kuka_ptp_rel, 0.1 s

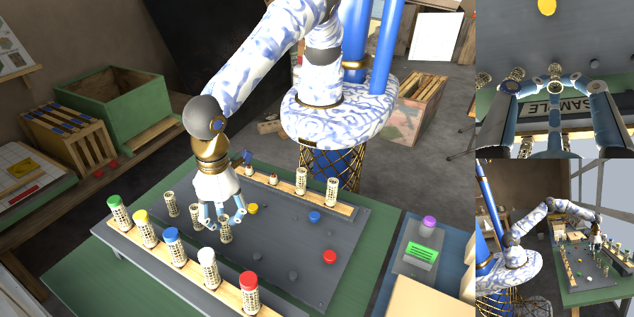R joints -20 52 -31 73 27 62 -66, 630 23 76, 0 -1 -100, 62 79 -1, 18, tips 0 -17 146, 16 9 146, -14 8 146. Torso joints 519. Base. Camera 946 337 566, -62 -50 -60, -57 82 -9

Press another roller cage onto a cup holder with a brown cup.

PTP_REL {A1 -1.28, A2 -3.14, A3 -0.31, A4 4.93, A5 -0.65, A6 -1.74, A7 -0.54}
GRIP(3.3)
